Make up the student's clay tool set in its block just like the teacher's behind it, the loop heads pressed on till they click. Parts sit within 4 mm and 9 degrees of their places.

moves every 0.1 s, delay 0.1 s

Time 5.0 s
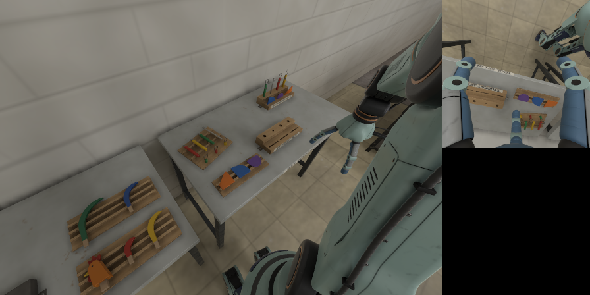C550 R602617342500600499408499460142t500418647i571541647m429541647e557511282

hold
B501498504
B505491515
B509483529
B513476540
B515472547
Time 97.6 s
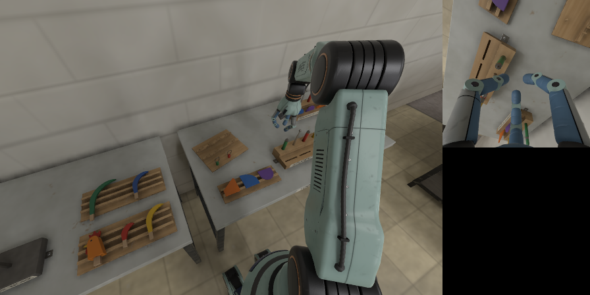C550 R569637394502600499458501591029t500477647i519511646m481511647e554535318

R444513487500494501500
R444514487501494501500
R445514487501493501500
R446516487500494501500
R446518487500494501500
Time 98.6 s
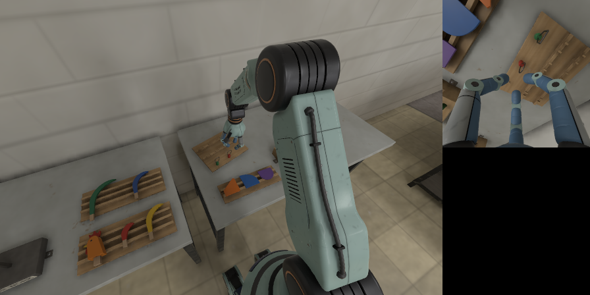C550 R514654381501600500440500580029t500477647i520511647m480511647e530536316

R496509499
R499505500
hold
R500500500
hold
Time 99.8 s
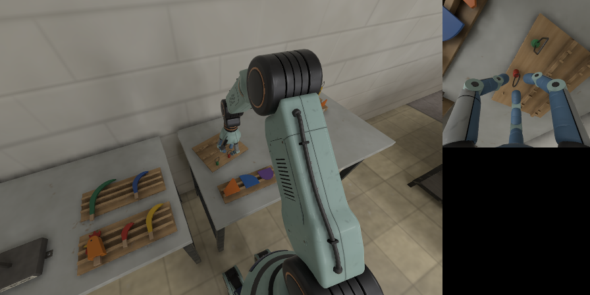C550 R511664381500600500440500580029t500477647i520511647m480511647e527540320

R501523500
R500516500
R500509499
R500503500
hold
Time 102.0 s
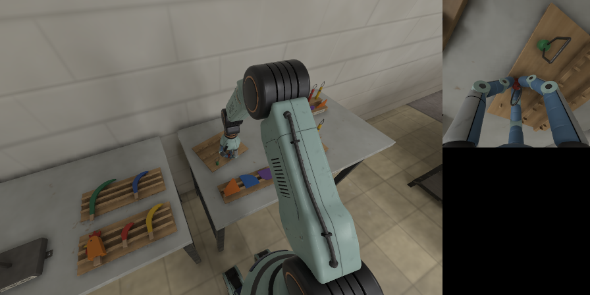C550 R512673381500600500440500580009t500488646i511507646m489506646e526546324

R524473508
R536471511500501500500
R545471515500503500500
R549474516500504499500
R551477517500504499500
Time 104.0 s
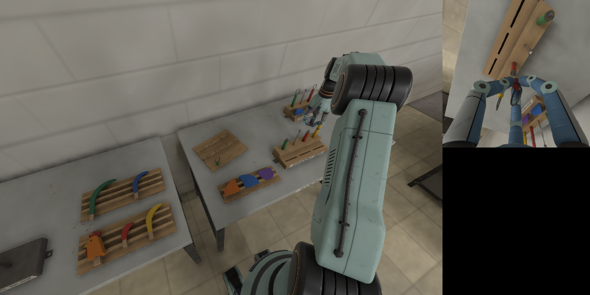C550 R608637400500600499458501591008t500488646i511506646m490506646e573548325

R501505500
hold
hold
hold
hold
R500506500
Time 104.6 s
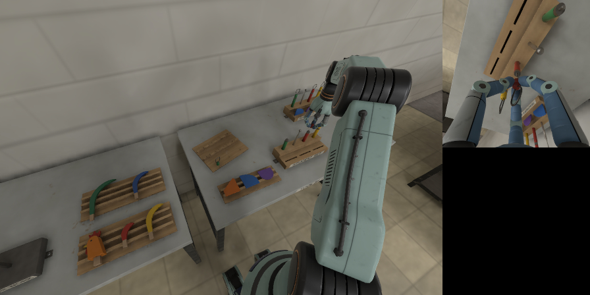C550 R609639399501600499459501591008t500488646i511506646m490506646e574549325

R500511500
R500511500
R500507500501501500500
R500505500
R500504500500500500500
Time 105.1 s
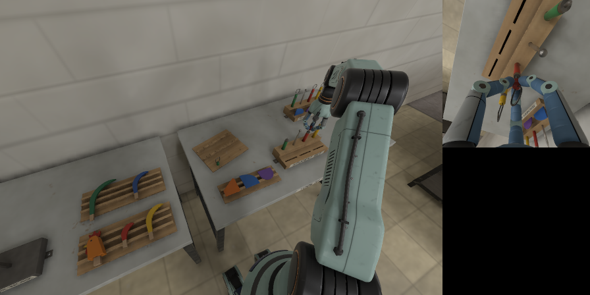C550 R609643399501600499459501591008t500488646i511506646m490506646e574550326

R500504500
R500504500
hold
hold
hold
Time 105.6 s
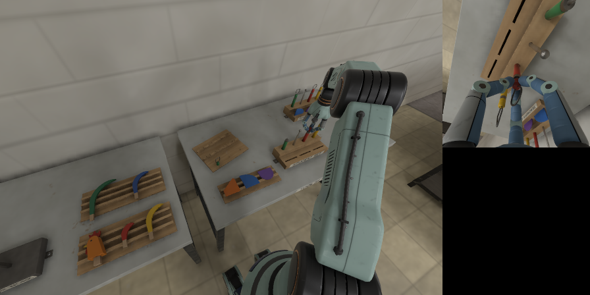C550 R609645399501600499459501591008t500488646i511506646m490506646e575551326

R500503500
R500505500
R500506500
R500507500m519492489
R500507500
R500508500
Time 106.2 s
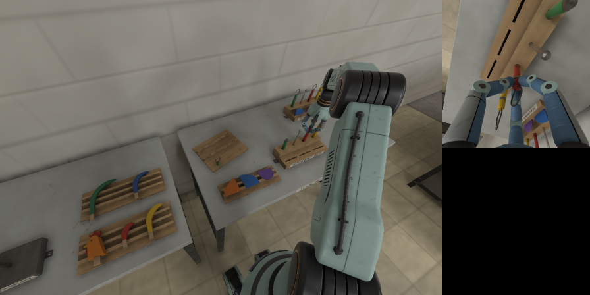C550 R609646400501600499459501591008t500488645i511506646m490506646e575552327

R500507500
R500507500
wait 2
R500504500
R500502500t500509495i486492492m514493492
R501502500t500503499i495497498m505498498
Rt500499500i501500500m499500500
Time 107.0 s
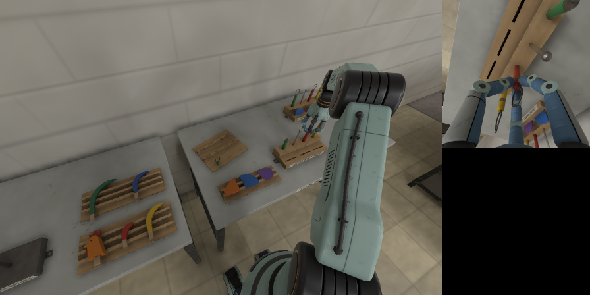C550 R609647400501600499459501591009t500488645i512506646m490506646e575552327

Rt500497500i502501500m497502500
Rt500495500i504502500m496502500
Rt500489500i508505500m490506500
Rt500491501m492505500
Rt500495501
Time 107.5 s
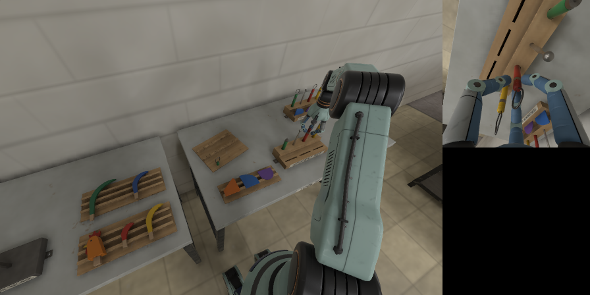C550 R609648399501600499459501591025t500479646i518510646m483510646e575552327

R500498500i501501501
R500488500
R499477500
R497464499
R491459497500499500500i498499499
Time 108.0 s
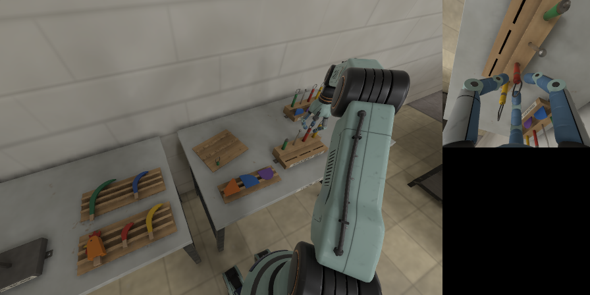C550 R609641399501600499459501591031t500476647i521512647m479512646e574550325

R473473492500498500500i499500499m501499500
R454494488500497500500
R444505486500497500500
R444508485499497501500
R444509485499496501500
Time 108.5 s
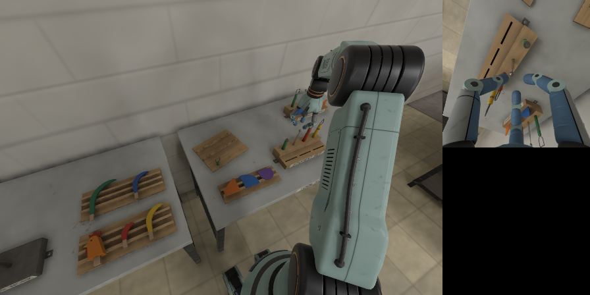C550 R589633394501600500455501589030t500476647i519512646m480512646e564537319

R445510485500496501500
R445510485500497501500
R445511486500497500500
R446511486500496500500
R446512485500496501500
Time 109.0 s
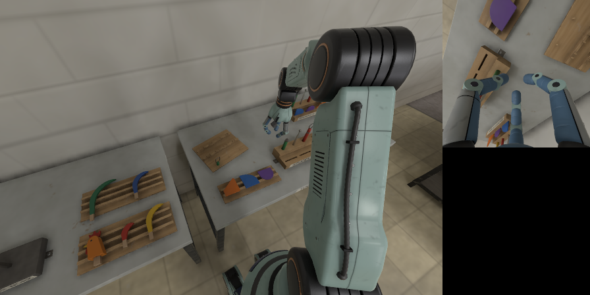C550 R559638386501600500449501586030t500476647i519512646m480512646e550530313

R445512485500496501500
R445512486500496501500
R445513485500497501500
R446514485500497501500
R446515486500497501500
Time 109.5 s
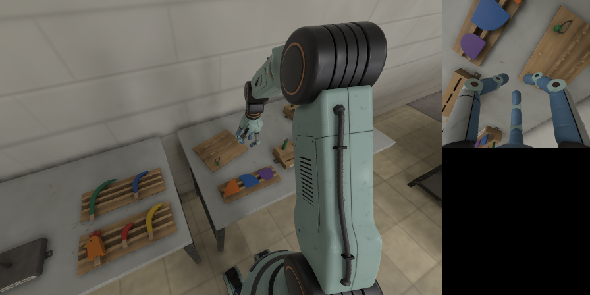C550 R529645378501600500443500582030t500476647i519512646m480512646e538528310

R447516486500497501500
R451517487500497501500
R456517488
R466516491500499501500
R476515493
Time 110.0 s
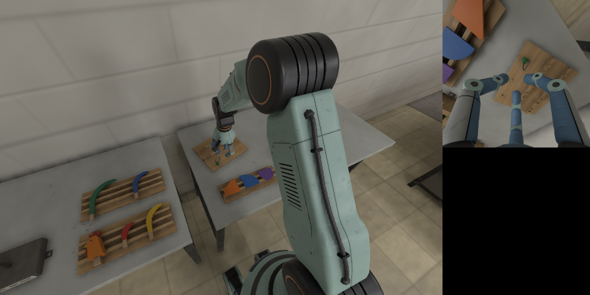C550 R502654371500600500440500580030t500476647i519512646m480512646e525532311

R486511497500499501500
R494508499
R498504499
R499502499500500500500
hold
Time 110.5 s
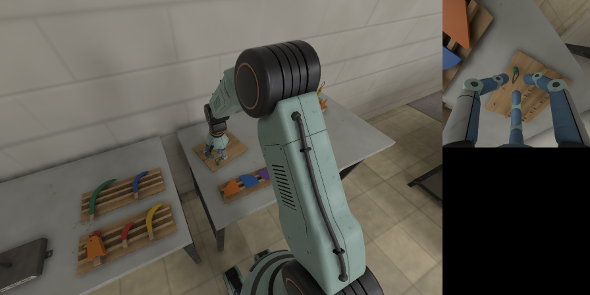C550 R497659369500600500439500579030t500476647i519512646m480512646e521535312

hold
hold
R501509500
R502519500500499500500
R502526500
R501527501500499500500
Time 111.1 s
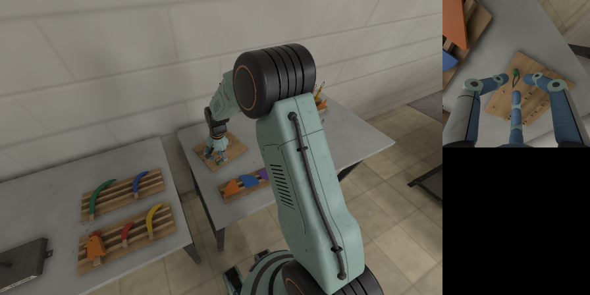C550 R497663369500600500438500579030t500476647i519512646m480512646e521537314

R501523500
R500517500
R500509500
R500504500
hold
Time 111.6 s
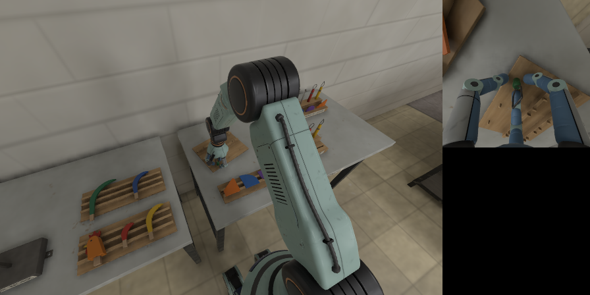C550 R497674369500600500438500578030t500476647i519512646m480512646e519543319

hold
Rt500505500i497498500m503498500
hold
Rt500505500i497498500m503498500
Rt500505500i497498500m503498500
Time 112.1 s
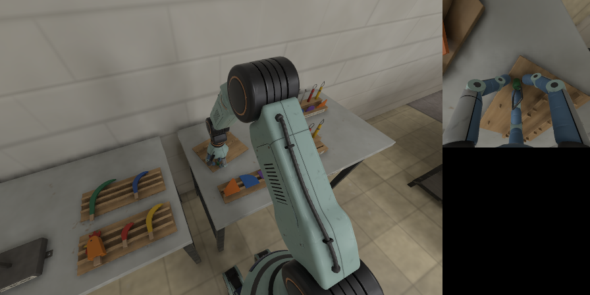C550 R498674369500600500438500578024t500481647i517510646m483510646e519543319

Rt500505500i497498500m503498500
Rt500505500i497498500m503498500
Rt500505500i496498500m503498500
Rt500505500i496498500m503498500
Rt500500499i499499500m504498500
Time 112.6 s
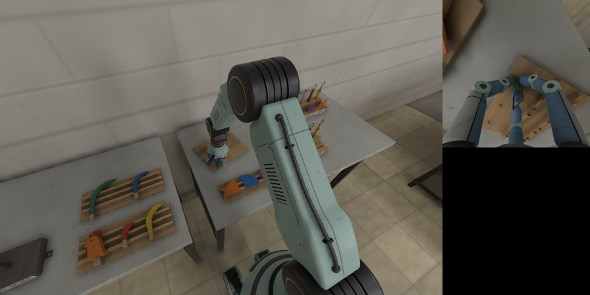C550 R498674369500600500438500578013t500488647i513508647m487508646e519543319

Rt500503499i497498499m503499499
Rt500509495i490494494m509495494
Rt500514493i483490490m515491490
Rt500511494i486492492m512493493
Rm511494494
Rt500510495i488492493
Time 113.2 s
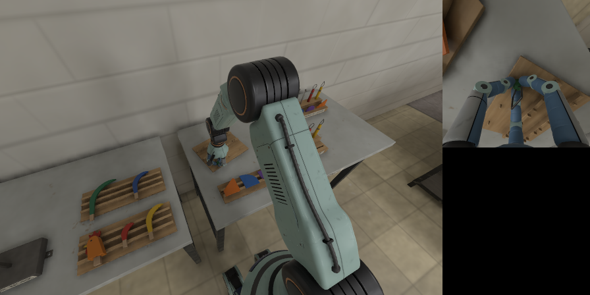C550 R498674369500600500438500578009t500489646i512507646m489506645e519543319

hold
hold
R504491501
R510481502
R522474504500501500500
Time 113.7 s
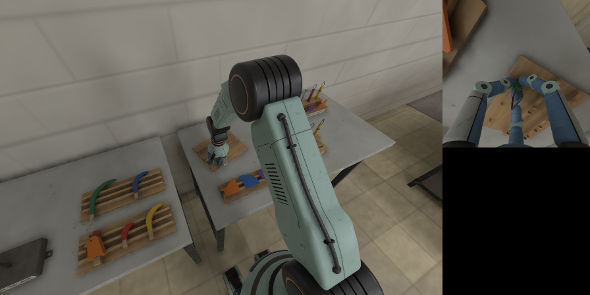C550 R499671369500600500438500578009t500489646i512507646m489506645e519542318

R534471507500503500500
R542472509500504500500
R547474509499504499500
R549476510499505499500t500511495i486491492
R550477510500505499500
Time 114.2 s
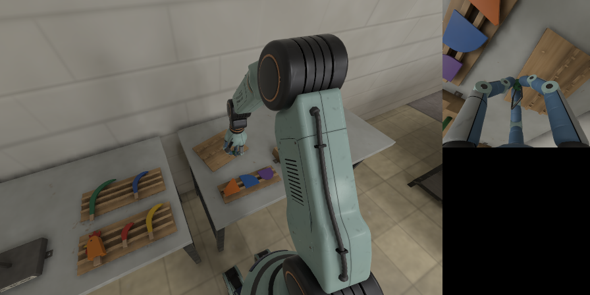C550 R519656374500600500443500582009t500489646i512507646m489506645e530533314

R550479510500505499500t500510495i487492492
R551480511500506500500t500512494i486491491m512493493
R551481511500506500500t500511494i487491492m512494494
R552481510499505499500t500510495i488492493m511495495
R551482510499505499500
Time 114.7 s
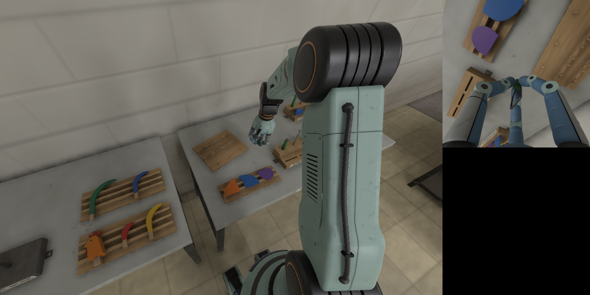C550 R547645379499600500451500587009t500489646i512507646m489506645e543528311

R551484510500505499500t500512494i486491492m513493493
R549487510500504499500i485490491m514492492
R544490509500503499500t500513493i484490490m515492491
R536494507500502499500t500511494i486491491m513493493
R527498505t500510495i488492493m511494494
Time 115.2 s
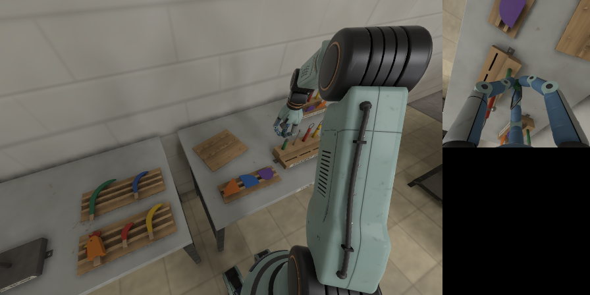C550 R573638384500600499458501591009t500490646i512507646m489506646e554529312

R516503504
R507504502
R503503501
R501502500
R500501500500501500500
